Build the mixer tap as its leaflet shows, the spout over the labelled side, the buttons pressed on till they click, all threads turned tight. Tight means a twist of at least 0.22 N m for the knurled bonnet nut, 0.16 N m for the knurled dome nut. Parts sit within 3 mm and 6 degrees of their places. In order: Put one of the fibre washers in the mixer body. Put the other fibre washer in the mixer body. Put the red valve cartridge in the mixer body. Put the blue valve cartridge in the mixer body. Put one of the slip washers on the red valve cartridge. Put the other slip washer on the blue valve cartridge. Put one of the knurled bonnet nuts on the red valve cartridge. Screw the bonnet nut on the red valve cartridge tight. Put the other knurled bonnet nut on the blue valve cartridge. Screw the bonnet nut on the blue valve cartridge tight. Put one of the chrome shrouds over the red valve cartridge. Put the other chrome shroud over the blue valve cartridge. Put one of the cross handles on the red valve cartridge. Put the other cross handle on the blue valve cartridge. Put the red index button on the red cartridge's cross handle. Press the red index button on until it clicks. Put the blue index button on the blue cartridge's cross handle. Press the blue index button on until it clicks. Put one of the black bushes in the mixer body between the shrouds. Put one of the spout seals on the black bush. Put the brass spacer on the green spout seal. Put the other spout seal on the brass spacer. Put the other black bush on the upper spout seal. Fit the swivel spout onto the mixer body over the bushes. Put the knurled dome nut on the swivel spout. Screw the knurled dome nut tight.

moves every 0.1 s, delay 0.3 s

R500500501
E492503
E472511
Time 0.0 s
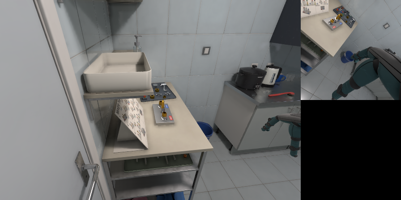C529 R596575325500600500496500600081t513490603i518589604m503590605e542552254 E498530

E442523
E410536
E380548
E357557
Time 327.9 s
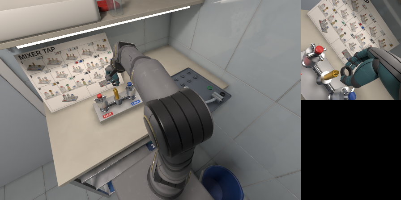C549 R456606368500600501431500572024t513522604i520557605m505558605e508545280 E466550

hold
R501500501
hold
R501500501
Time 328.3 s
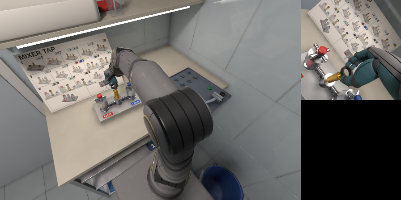C549 R455608367500600501431499573024t513521604i520557606m506558605e508545281 E466550

R501503501
R502507501499500501500
R502513501
R501518500
R500522500
R500523500
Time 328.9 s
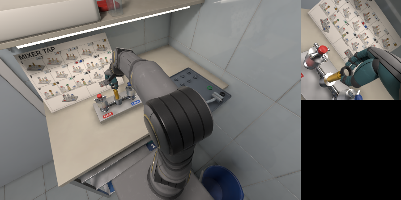C549 R455610367499600500431499573024t513521604i520557606m506558605e508545282 E466550

R500524501
R500524501
R500523501
R500522501
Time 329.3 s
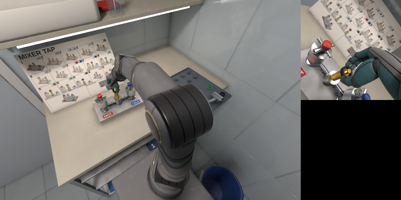C549 R456617367499600500431499573024t513521604i520557606m506558605e509545284 E466550

R501519501
R501515501
R500509500
R500504501
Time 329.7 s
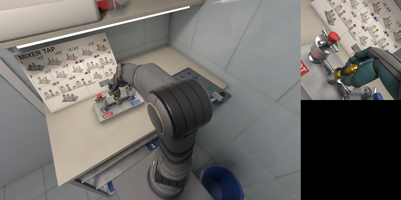C549 R455624367499600500431499573024t513521604i520557606m506558605e509545288 E466550

hold
hold
hold
hold
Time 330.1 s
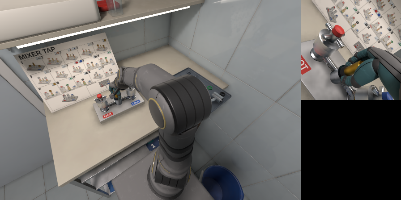C549 R456627367499600500431499573024t513521604i520557606m506558605e510545289 E466550

hold
R501500501
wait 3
Rt500503500i500499500m500499500
Rt499500500i500499500m500499500
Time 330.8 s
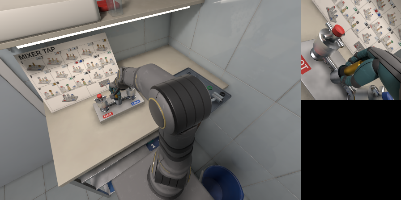C549 R456627367499600500431499573024t513521604i520557606m506558605e510545289 E466550

Rt500499500i500501500m500501500
Rt500498500i500502500m500502500
Rt500498500i500503500m500503500
Rt500497500i500503500m500503500
Rt500496500i500504500m500503500
Rt500497500
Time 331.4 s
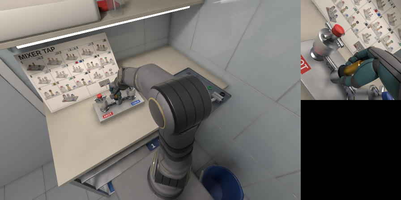C549 R456627368499600500431499573028t513519605i520559606m506560605e510545289 E466550

hold
hold
R500497501
R500493501
R500485501
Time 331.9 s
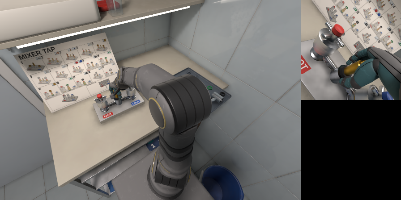C549 R456627367499600500431499573035t513516605i520563606m506563605e510545289 E466550

R501477500
R501471500
R500469500500500499500
R500473501
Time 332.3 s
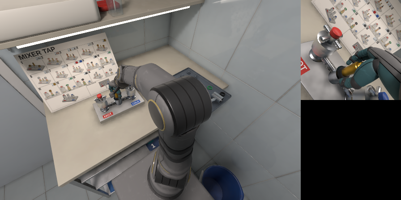C549 R456623368499600500431499573035t513516605i520563606m506563605e509545287 E466550

R500479501
R500486501500500499500
hold
hold
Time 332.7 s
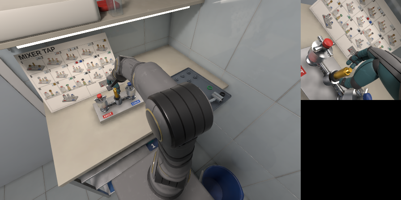C549 R456614368500600500431500573035t513516605i520563606m506563605e508545283 E466550

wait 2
Rt500499500i499501500
Rt500494501i498508501m499492496
Rt500485501i496517501m498481483
Rt500478499i495521499m499475467
Rt500479498i495518497m501482463
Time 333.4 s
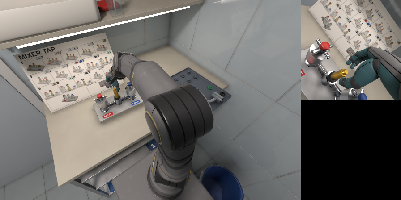C549 R456612368500600500431500573035t512515605i520564606m506563605e508545282 E466550

Ri496510497m501493475
hold
Rm500500496
hold
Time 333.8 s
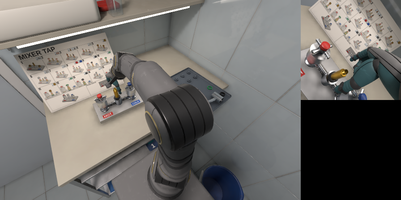C549 R456612368500600500431500573056t512493604i515586605m505537570e508545282 E466550

R501497501t500508500i499495501
R503491501500501500500t501512497i500490498
R509485503500502500500t500515491i500489496
R518482506500503500500t500514487i500488488
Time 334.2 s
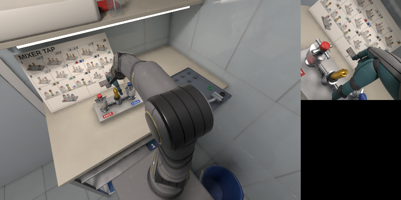C549 R456612368500600500431500573059t512491603i513588604m505537563e508545282 E466550

R531484509500504500500t500511489i500489488
R544489513499506500500t500504494i500490491
R555497515499507500500t500503498i500497497
R563504517500508500500t500502499i500502500
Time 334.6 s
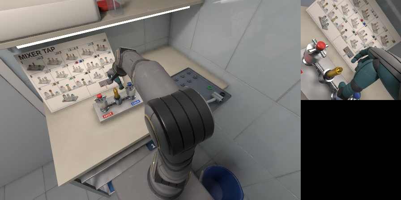C549 R461607369500600500433500575032t513509593i513571595m505537563e508545280 E466550

R566511518500508500500t500505499i500499499m500500499
R567515519500508500500t500502500i500498500
R567519519500507499500t500502500i500496499
R566521518500507499500t500505500i501493499m500500497
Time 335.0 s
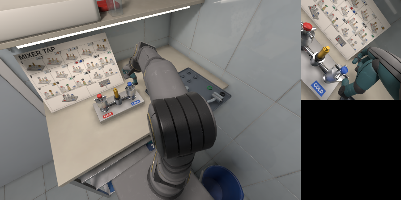C549 R480607374500600500440500580027t513513590i513568592m505537563e509545279 E466550

R565523518500507499500t500499500i500499500m500499500
R564526518500508500500i500501500m500500501
R563529518500508500500
R562532517500508500500i500502500
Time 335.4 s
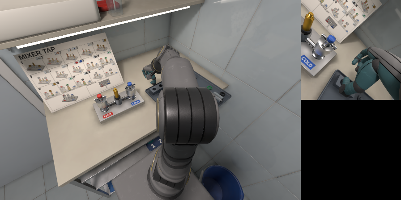C549 R502614380500600500447500585021t513516590i514562591m505537561e512545285 E466550

R558534516500507499500
R553535514500507499500
R543535511500506499500
R532533509500505499500e521510521
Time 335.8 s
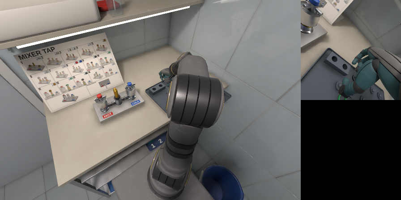C549 R522624385500600500454500589025t513513590i513565591m505537562e518546294 E466550

R521529506
R511523503500502500500
R504516501
hold
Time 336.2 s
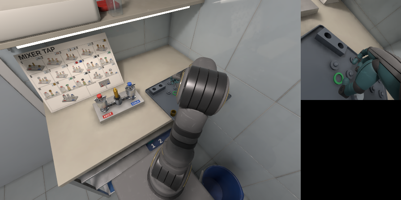C549 R535635388500600499460501591026t513513590i513566591m505537562e525550302 E466550

hold
hold
hold
hold
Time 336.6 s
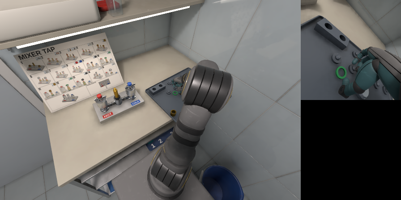C549 R536639388500600499460501592026t513513590i513566591m505537562e527551304 E466550

hold
hold
R499500500
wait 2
R498503500501500500500
R497506500
R497511500
R498515500
R499515500
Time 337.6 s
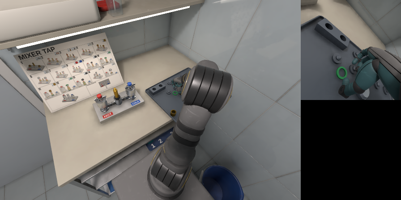C549 R535640388500600500460500592026t513513590i513566591m505537562e527551304 E466550

R500513500
hold
hold
hold
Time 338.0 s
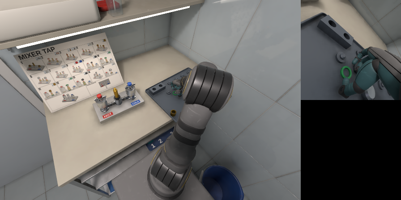C549 R535644388500600500460500592026t513513590i513566591m505537562e529552305 E466550

hold
Rt501504500i500495500
hold
hold
Rt500502500i500495500
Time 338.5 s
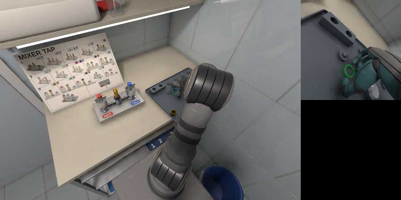C549 R535646388500600500460500592025t513514590i513565591m505537562e529552306 E466550

Ri500495500
Rt500502500
Rt501503500i501495500
Rt501504500i501495500
